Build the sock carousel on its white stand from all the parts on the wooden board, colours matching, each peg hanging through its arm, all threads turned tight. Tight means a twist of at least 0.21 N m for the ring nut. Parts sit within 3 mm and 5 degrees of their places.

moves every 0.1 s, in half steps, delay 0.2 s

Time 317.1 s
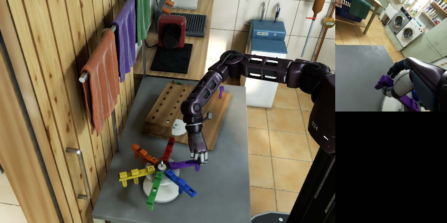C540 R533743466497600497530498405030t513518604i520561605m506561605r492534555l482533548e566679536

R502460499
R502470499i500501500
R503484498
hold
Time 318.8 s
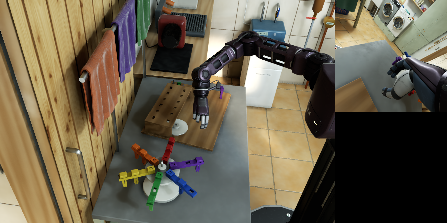C540 R540735514496600498503498400033t512516604i520562605m506563605r492534556l482533550e591675573

B497491467
B499495484
hold
hold
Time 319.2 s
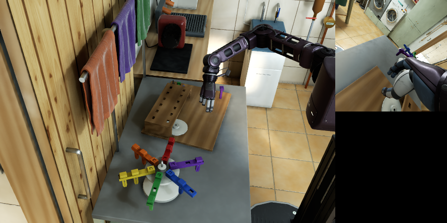C540 R549735537496600498488498401033t512516604i520562605m506563605r492534556l482533550e608675588

hold
hold
hold
hold
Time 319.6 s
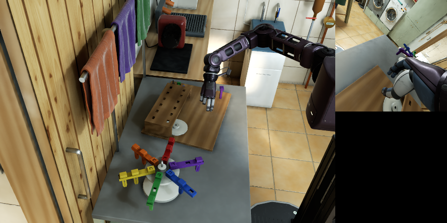C540 R549735538496600499487498401033t512516604i520562605m506563605r492534556l482533550e609675589

hold
R510502520502516503500
R519504545503532508500
R534508576505552511500
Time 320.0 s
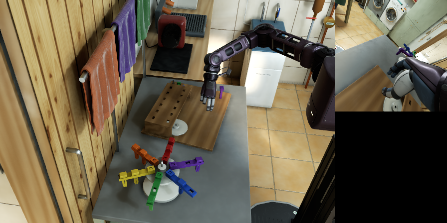C540 R549735538496600499487498401033t512516604i520562605m506563605r492534556l482533550e610675590

R542510592506566513500
R545512601509574514500
R544512603509576514500
R541512602512576511500
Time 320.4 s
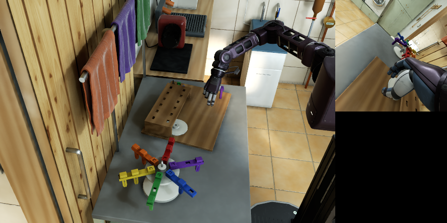C540 R555737554489599505452499412033t512516604i520562605m506563605r492534556l482533550e630673599

R542514604514576510500
R542514604515576509500
R539514603516576506500
R535512596516572506500
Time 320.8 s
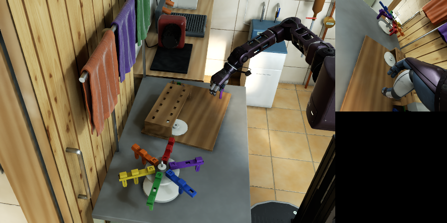C540 R564740575488597519415500447033t512516604i520562605m506563605r492534556l482533550e648673602

R530514588515566505500
R521524563511546502500
R512534537507528500500
R504528514503512498500
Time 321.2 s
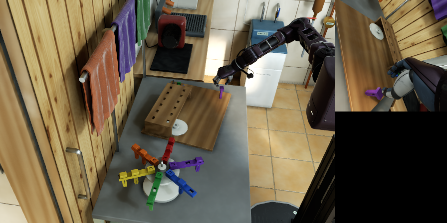C540 R571742592495595531401499486033t512516604i520562605m506563605r492534556l482533550e654673603

hold
hold
hold
hold
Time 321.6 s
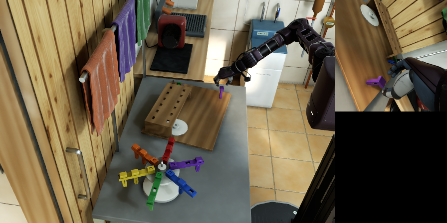C540 R572747597500594534400500499033t512516604i520562605m506563605r492534556l482533550e652674603

hold
hold
R499498498
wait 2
R499500498
hold
R499502498
R500512496
R500524496500498500500
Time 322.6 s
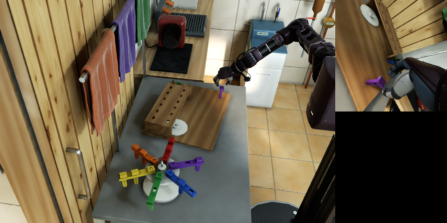C540 R572747597500594534400500499033t512516604i520562605m506563605r492534556l482533550e652674603

R500528496
R501526497t500505500i500496500m500495500
R501516497
R502510499i500496500
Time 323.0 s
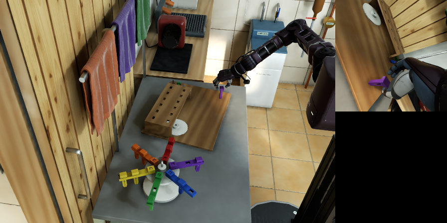C540 R572752597499594534400500498032t512517604i520561605m506562605r492534556l482533550e650676602

Rt500503500i500496500m500495500
Rt500503500i500496500m500495500
Ri500496500m500495500
Rt500503500i500496500m500495500
